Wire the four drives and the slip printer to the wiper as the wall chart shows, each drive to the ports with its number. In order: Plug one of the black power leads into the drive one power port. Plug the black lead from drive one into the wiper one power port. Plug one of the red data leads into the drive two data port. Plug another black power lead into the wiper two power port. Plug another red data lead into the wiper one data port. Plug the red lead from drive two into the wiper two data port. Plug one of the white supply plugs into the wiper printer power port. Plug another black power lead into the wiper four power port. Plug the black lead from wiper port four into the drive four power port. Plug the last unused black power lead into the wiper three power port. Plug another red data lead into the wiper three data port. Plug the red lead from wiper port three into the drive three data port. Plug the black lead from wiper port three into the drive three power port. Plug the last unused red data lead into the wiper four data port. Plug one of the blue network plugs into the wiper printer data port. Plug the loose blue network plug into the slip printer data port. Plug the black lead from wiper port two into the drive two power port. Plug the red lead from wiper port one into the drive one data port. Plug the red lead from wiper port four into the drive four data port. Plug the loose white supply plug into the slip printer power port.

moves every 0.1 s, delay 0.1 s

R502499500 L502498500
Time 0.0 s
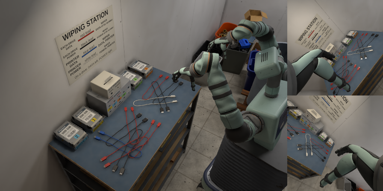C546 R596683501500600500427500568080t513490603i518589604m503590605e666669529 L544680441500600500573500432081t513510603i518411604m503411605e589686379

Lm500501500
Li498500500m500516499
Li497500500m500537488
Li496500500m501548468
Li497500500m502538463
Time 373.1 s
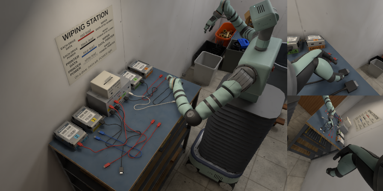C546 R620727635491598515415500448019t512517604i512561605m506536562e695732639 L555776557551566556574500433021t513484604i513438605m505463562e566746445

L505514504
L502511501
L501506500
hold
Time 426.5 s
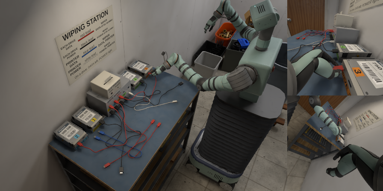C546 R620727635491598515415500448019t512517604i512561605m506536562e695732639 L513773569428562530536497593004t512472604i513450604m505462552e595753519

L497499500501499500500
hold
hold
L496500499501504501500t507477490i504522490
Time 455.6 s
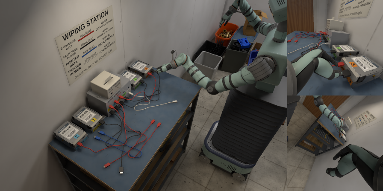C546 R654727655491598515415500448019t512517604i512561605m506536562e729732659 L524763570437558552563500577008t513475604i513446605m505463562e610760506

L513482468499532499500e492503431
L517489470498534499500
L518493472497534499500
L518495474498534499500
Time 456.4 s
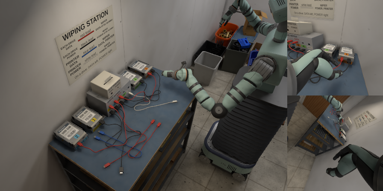C546 R654727655491598515415500448019t512517604i512561605m506536562e729732659 L540756547508565576599501490008t513475604i513446605m505463563e605744452

L523496469498531500500e503476474
L528495465499526500500
L531495464500519500500
L527497468500511500500
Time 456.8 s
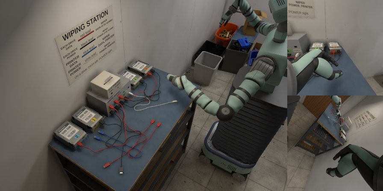C546 R653727655491598515415500448019t512517604i512561605m506536562e729732659 L552755532536567565587500451008t513475604i513446605m505463563e610736440

L521498476
L512498487
L504499496
hold
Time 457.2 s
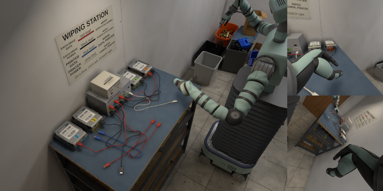C546 R654727655491598515415500448019t512517604i512561605m506536562e729732659 L559754524540567562584501445008t513475604i513446605m505463563e615735434

hold
hold
B501505500
B503514500
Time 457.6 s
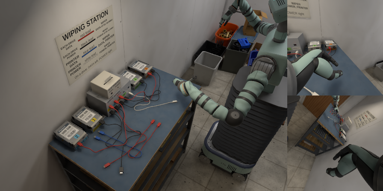C546 R653727655491598515415500448019t512517604i512561605m506536562e728732658 L559755524541567562584500445008t513475604i513446605m505463563e614735434

B505525500
B507535500
B509543499
B510550499
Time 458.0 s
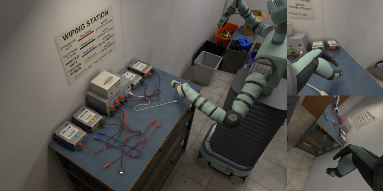C546 R643727644491598515415500448019t512517604i512561605m506536562e717732648 L548754513541567562583500445008t513475604i513446605m505463563e604735424

B511556500
B512561500
B513564500
B514565500
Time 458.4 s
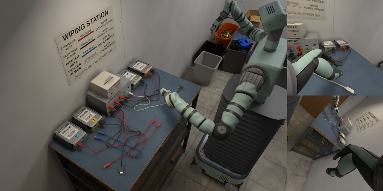C546 R627727628491598515415500448019t512517604i512561605m506536562e699732629 L532754497541567562583500445008t513475604i513446605m505463563e585735404

B513564499
B512562499
B512558500
B511552500
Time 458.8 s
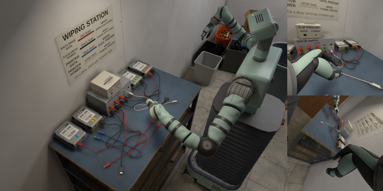C546 R606727607491598515415500448019t512517604i512561605m506536562e679732609 L511755476541567562583500445008t513475604i513446605m505463563e565735385

B509545500
B508537500
B506528500
B503518500
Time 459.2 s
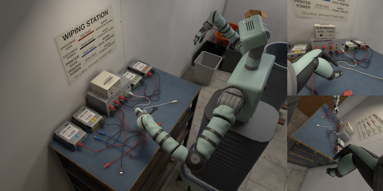C546 R592727593491598515415500448019t512517604i512561605m506536562e667732597 L497755463541567562583500445008t513475604i513446605m505463563e552735373

hold
hold
hold
hold
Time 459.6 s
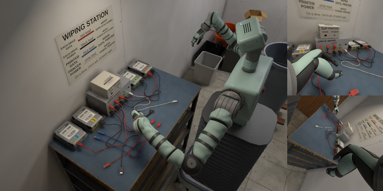C546 R591727592491598515415500448019t512517604i512561605m506536562e666732595 L496754461541567562583500445008t513475604i513446605m505463563e551735371

hold
hold
hold
hold
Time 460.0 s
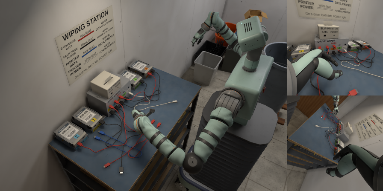C546 R590727591491598515415500448019t512517604i512561605m506536562e666732596 L496755461541567562583500445008t513475604i513446605m505463563e551735371

hold
hold
L507507496t500502500i500497500
L513518491t500506500i500494500
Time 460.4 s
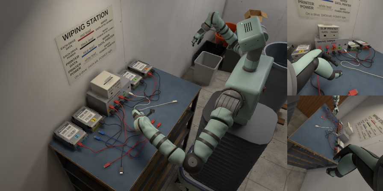C546 R591727592491598515415500448019t512517604i512561605m506536562e666732596 L496755461541567562583500445008t513475604i513446605m505463563e553735371

L517525487
L519528487t500504500
L515526491
L509521495
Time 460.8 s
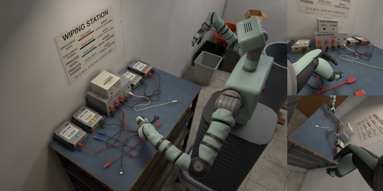C546 R591727591491598515415500448019t512517604i512561605m506536562e666732596 L504768455541567562583501445016t512481604i513441605m505463563e562741368

L504512497
L501503499
hold
hold
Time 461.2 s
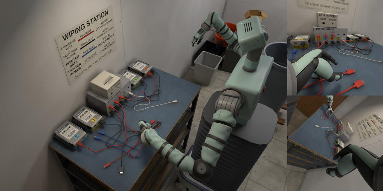C546 R590727592491598515415500448019t512517604i512561605m506536562e666732596 L505772455541567562583500445017t512481604i513440605m505463563e563743369

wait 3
L501498500
hold
hold
L505501508500501500500
L510504516
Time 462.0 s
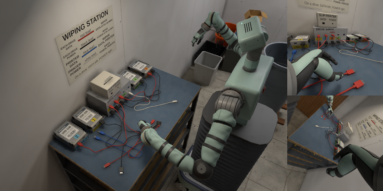C546 R591727591491598515415500448019t512517604i512561605m506536562e666732596 L505772456541567562583500444017t512481604i513440605m505463563e563743369

L513507519500501500500
L514510520500502500500
L511513517
L508516511
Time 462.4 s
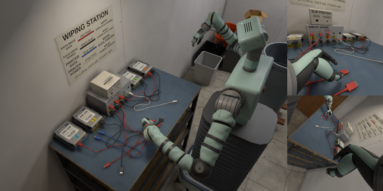C546 R591727592491598515415500448019t512517604i512561605m506536562e666732596 L511777465543567561582500442017t512481604i513440605m505463563e562747372

L505515505
L502511501
L501506500
hold
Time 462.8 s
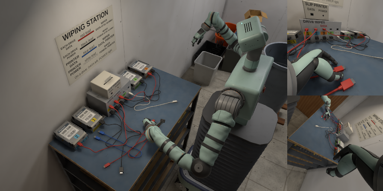C546 R591727592491598515415500448019t512517604i512561605m506536562e666732596 L512782466543567561582500443017t513481604i513440605m505463563e564750374

L501499500499500501500
hold
Li499500500
Lt499498501i499503500
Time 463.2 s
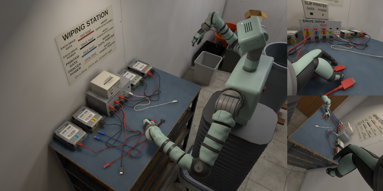C546 R591727592491598515415500448019t512517604i512561605m506536562e666732596 L512782466542568560582500442017t513481604i513440605m505463563e564750374

Lt500492500i500509500
Lt500496500i500504499
L501500499t501487497i502514497m500500498
Lt501481494i503520493m500500497
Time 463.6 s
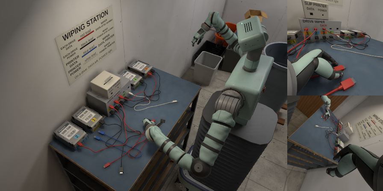C546 R591727592491598515415500448019t512517604i512561605m506536562e666732596 L512782466542568560582500442009t514476604i513447605m505463562e564750374

Lt501479492i503520492
Lt500488496i501511496m500500497
Lt499493498i500505498m500500497
hold
